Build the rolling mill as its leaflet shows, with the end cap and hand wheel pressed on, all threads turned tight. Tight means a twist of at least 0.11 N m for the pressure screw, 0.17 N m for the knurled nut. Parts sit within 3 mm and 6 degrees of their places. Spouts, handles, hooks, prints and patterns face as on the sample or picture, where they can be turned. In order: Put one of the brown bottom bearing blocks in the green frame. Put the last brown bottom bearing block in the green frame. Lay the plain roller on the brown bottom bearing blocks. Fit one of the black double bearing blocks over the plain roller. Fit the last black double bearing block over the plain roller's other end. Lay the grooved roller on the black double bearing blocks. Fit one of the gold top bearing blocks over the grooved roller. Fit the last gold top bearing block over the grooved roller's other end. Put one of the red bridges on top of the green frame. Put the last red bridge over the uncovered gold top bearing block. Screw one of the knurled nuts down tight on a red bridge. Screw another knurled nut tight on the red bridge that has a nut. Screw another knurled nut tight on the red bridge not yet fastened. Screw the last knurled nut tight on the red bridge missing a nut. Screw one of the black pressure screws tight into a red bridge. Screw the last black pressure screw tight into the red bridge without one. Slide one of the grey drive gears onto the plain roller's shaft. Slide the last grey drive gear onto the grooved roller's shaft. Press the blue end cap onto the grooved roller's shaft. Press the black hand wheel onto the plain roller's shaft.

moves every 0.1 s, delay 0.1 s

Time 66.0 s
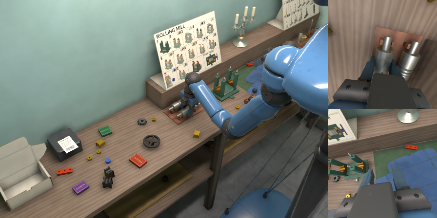C542 R629763645457573553577500564050e676769554 L528799581493599508436489576041e574760510

L505456504504500503500
L507450508507500504500
L509449512510500505500
L512450514513500506500
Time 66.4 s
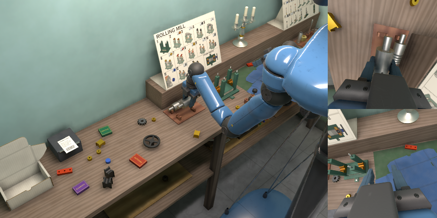C542 R629763645457573553577500564050e676768554 L530783583489598515437482575041e574759513

L514450516514500507500
L518457518512500505500
L524466522510500502500
L530477526506501500500
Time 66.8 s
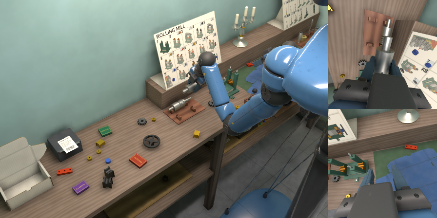C542 R629763645457573553577500564050e676768554 L536763590481592533439463570041e576758515

L536487530502501497500
L540494532499501495500
L541497532498501495500
L541497532497501495500
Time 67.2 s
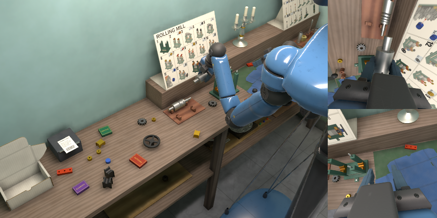C542 R629763645457573553577500564050e676768553 L551757604485592537438462569041e580754524

L541496532496501495500
L542496531495501495500
L542497531493501496500
L538499529490501496500
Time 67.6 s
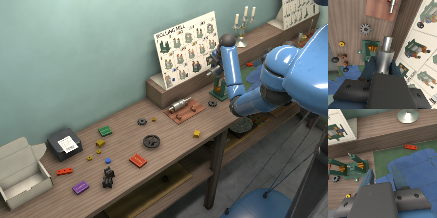C542 R629763645457573553577500564050e676768554 L569758618493595530437472572041e585747535

L534501524488501496500
L526504517487500497500
L517507510487500498500
L508508503489500498500
